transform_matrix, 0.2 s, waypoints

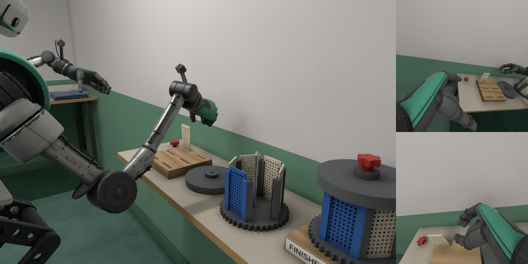R 655 -166 177, 29 67 -68, 91 -41 -2, 23, tips 15 28 125, 24 65 126, 6 66 125, -10 40 66, -21 39 60. L 473 242 262, -1 -76 -64, -100 0 2, 96, tips 15 12 123, 21 -106 124, 4 -106 125, -13 -107 122, -28 -104 102. Base. Camera -35 -868 413, 67 69 -28, 71 -70 -1
right matrix: 0.294 0.910 0.291 0.655 0.618 -0.413 0.669 -0.166 0.729 -0.017 -0.684 0.177; gripper: 0.023; thumb: 0.015 0.028 0.125; index: 0.024 0.065 0.126; middle: 0.006 0.066 0.125; ring: -0.010 0.040 0.066; little: -0.021 0.039 0.060
left matrix: 0.019 -1.000 -0.014 0.473 -0.645 -0.001 -0.764 0.242 0.764 0.023 -0.645 0.262; gripper: 0.096; thumb: 0.015 0.012 0.123; index: 0.021 -0.106 0.124; middle: 0.004 -0.106 0.125; ring: -0.013 -0.107 0.122; little: -0.028 -0.104 0.102
base: 0.000 0.000 0.000

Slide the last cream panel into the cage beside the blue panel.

right matrix: 0.188 0.962 0.200 0.670 0.659 -0.274 0.700 -0.106 0.728 0.000 -0.686 0.172; ring: -0.010 0.040 0.065
left matrix: 0.019 -1.000 -0.015 0.473 -0.644 -0.001 -0.765 0.242 0.764 0.024 -0.644 0.262
